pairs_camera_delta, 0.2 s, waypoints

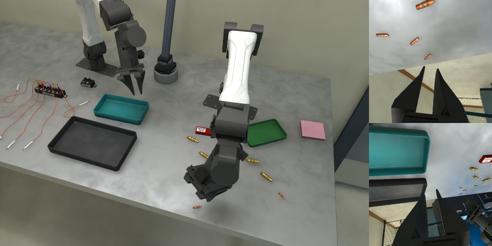R -157 -105 979, 13 95 28, 99 -13 -4, 22. L 62 194 787, -40 78 49, 56 62 -54, 22. Camera 763, 0 -69 -73

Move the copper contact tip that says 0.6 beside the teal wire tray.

R: position x=-21 y=-11 z=+2 rotation rx=+0.2 ry=+1.2 rz=-0.2 | L: position x=-13 y=+8 z=+2 rotation rx=-2.2 ry=+6.5 rz=+11.1
